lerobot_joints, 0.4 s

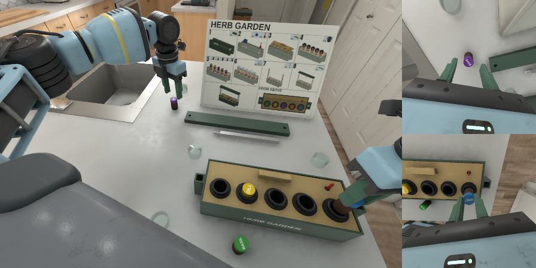R joints 133 43 -94 122 105 -89 49, 400 -156 1049, 2 2 -100, 49 -87 -1, 24. L joints 119 43 -94 67 94 -90 10, 613 360 987, 1 -1 -100, -24 -97 1, 52. Torso joints 433. Base. Head 26 47. Camera 172 34 1342, 61 30 -73, 43 -90 0
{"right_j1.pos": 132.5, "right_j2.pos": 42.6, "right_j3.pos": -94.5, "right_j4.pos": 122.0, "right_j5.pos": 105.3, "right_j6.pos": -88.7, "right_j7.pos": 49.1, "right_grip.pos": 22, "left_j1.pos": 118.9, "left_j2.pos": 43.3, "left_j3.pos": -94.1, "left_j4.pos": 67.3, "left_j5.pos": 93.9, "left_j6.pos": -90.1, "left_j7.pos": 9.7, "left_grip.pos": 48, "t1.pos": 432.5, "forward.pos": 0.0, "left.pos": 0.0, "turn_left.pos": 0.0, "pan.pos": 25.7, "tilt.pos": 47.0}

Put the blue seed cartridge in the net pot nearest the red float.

{"right_j1.pos": 130.8, "right_j2.pos": 42.8, "right_j3.pos": -97.2, "right_j4.pos": 123.2, "right_j5.pos": 102.0, "right_j6.pos": -85.8, "right_j7.pos": 49.7, "right_grip.pos": 0, "left_j1.pos": 117.4, "left_j2.pos": 44.0, "left_j3.pos": -94.2, "left_j4.pos": 68.3, "left_j5.pos": 93.3, "left_j6.pos": -88.6, "left_j7.pos": 10.5, "left_grip.pos": 48, "t1.pos": 432.6, "forward.pos": -0.2, "left.pos": 0.0, "turn_left.pos": 0.0, "pan.pos": 25.6, "tilt.pos": 46.9}
